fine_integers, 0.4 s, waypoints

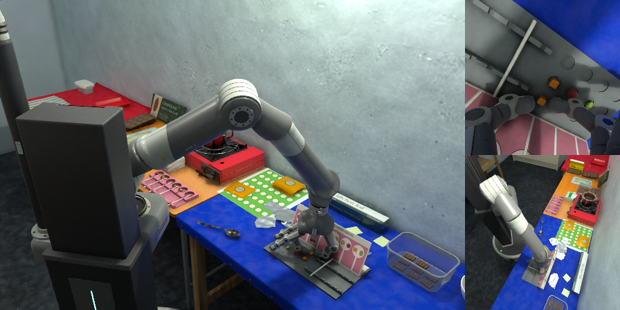R 254 -542 14, 1 4 -100, 15 99 4, 21, tips 0 -23 158, 30 125 157, 0 21 160, -30 125 157. Base. Camera -798 -481 917, 87 17 -46, 19 -98 -1
25446,-54207,1411,2344,31293,597,2131,0,-2339,15772,3034,12485,15659,0,2123,16032,-3034,12454,15719,0,0,0

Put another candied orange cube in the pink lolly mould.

25536,-54160,1124,2196,31307,608,1487,0,-1822,15764,3034,12577,15668,0,1623,16032,-3034,12454,15733,2,-8,2
